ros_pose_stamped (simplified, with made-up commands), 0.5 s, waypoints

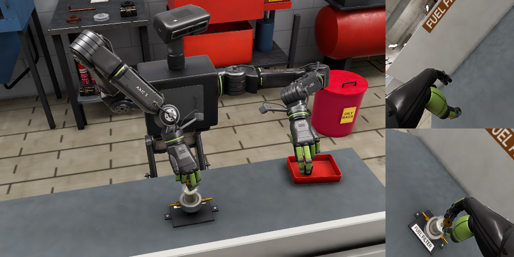R 415 -39 149, 0 0 -100, 96 27 0, 17, tips 15 29 124, 25 60 125, 6 61 124, -10 43 55, -22 42 51. L 463 309 189, 32 7 -94, -93 23 -30, 68, tips 15 -5 125, 23 -88 126, 6 -89 126, -10 -40 66, -21 -39 60. Base. Camera 1215 -176 967, -79 15 -60, 21 98 -4
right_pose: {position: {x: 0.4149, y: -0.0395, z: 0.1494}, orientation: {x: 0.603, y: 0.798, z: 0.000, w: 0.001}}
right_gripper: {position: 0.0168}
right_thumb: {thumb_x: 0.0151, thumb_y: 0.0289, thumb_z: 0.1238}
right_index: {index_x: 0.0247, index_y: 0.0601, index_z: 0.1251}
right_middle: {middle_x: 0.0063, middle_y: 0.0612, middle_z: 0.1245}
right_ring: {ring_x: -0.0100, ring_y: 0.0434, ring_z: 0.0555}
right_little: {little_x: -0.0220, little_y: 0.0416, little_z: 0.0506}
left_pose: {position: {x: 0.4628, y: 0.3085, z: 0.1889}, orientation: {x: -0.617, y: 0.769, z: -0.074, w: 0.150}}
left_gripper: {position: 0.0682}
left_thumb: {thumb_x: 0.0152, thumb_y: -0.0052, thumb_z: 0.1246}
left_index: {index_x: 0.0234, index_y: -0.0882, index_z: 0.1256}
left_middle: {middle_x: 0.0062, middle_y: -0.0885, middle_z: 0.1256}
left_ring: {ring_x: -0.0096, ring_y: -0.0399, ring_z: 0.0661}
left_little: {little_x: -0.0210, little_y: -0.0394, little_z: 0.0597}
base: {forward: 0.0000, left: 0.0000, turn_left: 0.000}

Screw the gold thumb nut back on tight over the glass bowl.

right_pose: {position: {x: 0.4164, y: -0.0404, z: 0.1491}, orientation: {x: 0.924, y: 0.381, z: -0.002, w: 0.002}}
right_gripper: {position: 0.0021}
right_thumb: {thumb_x: 0.0151, thumb_y: 0.0458, thumb_z: 0.1189}
right_index: {index_x: 0.0222, index_y: 0.0514, index_z: 0.1222}
right_middle: {middle_x: 0.0058, middle_y: 0.0530, middle_z: 0.1209}
right_ring: {ring_x: -0.0103, ring_y: 0.0428, ring_z: 0.0557}
right_little: {little_x: -0.0214, little_y: 0.0417, little_z: 0.0514}
left_pose: {position: {x: 0.4635, y: 0.3085, z: 0.1889}, orientation: {x: -0.617, y: 0.769, z: -0.074, w: 0.150}}
left_gripper: {position: 0.0680}
left_thumb: {thumb_x: 0.0152, thumb_y: -0.0055, thumb_z: 0.1246}
left_index: {index_x: 0.0233, index_y: -0.0882, index_z: 0.1256}
left_middle: {middle_x: 0.0061, middle_y: -0.0894, middle_z: 0.1255}
left_ring: {ring_x: -0.0096, ring_y: -0.0398, ring_z: 0.0661}
left_little: {little_x: -0.0217, little_y: -0.0395, little_z: 0.0592}
